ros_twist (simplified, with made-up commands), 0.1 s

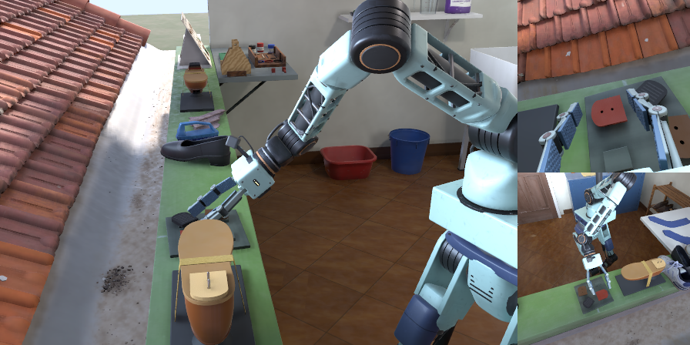R 538 -347 66, 76 -22 -60, -28 -96 0, 79. Base. Camera 896 632 609, -42 -82 -39, -88 47 -2

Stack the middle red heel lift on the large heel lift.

twist: {linear: {x: 0.026, y: -0.011, z: -0.044}, angular: {x: 0.00, y: 0.00, z: 0.00}}
gripper: {position: 0.073}
cmd_vel: {linear: {x: 0.000, y: 0.000}, angular: {z: 0.00}}
